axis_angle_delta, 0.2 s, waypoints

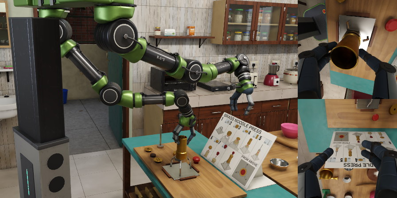R 725 -376 379, -11 4 -99, 28 96 1, 61, tips 0 -40 145, 12 39 146, -12 38 146. L 557 -162 191, -19 8 -98, 91 -36 -20, 43, tips 0 31 145, 12 -29 146, -12 -29 146. Base. Camera -525 -1037 774, 67 70 -25, 73 -69 2

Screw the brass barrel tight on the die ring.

right position: 0.0 0.0 0.0; gripper: 6.2; thumb: 0.0 -0.1 0.0; index: 0.0 0.0 0.0; middle: 0.0 0.0 0.0
left position: 0.1 0.1 0.0; rotation: 0.00 0.03 -1.00 7.1; gripper: 2.8; thumb: 0.0 -2.2 -0.6; index: 0.0 1.6 -0.4; middle: 0.0 1.6 -0.4
base: 0.0 0.0 0.0
